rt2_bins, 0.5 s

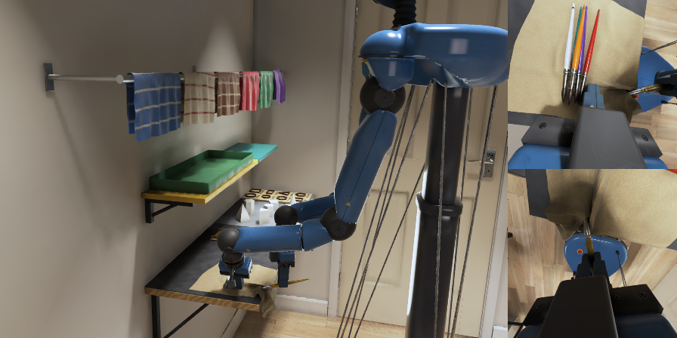R 341 97 785, 2 1 -100, 40 -92 0, 10. L 477 132 778, 0 -51 -86, -100 2 -1, 0. Base. Camera 106 1441 1468, 24 -95 -22, -97 -25 2

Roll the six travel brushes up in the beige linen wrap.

0 128 128 128 128 128 128 255 128 128 127 128 128 128 255 128 128 128
